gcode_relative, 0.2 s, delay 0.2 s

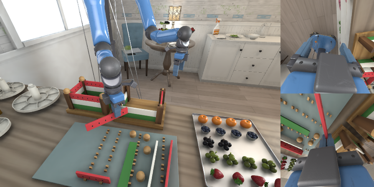R 429 -492 120, 0 0 -100, -93 37 0, 7. L 532 -14 164, 0 0 -100, 0 -100 0, 94. Base. Camera 768 -806 539, -46 68 -57, 83 55 -1

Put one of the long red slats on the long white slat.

T1 G91 G1 X11.9 Y16.2 Z10.4 A-0.2 B0.1 C-8.1 S0.0
